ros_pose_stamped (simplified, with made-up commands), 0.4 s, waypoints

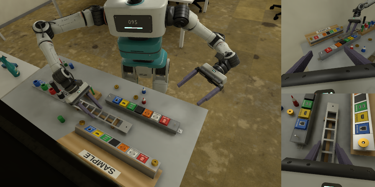R 522 -163 29, 17 51 -85, 95 -31 0, 56. L 423 320 148, 64 -70 -32, -74 -67 -1, 128. Base. Camera 949 248 771, -61 -20 -77, -20 97 -9
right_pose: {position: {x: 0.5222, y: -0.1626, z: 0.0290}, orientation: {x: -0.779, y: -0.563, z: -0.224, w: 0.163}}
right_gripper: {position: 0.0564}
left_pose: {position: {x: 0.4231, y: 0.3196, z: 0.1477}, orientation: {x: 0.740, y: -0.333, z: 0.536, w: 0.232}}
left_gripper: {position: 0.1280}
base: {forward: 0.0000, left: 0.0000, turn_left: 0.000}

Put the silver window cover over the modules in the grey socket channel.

right_pose: {position: {x: 0.5168, y: -0.1297, z: 0.1155}, orientation: {x: -0.779, y: -0.563, z: -0.225, w: 0.163}}
right_gripper: {position: 0.0468}
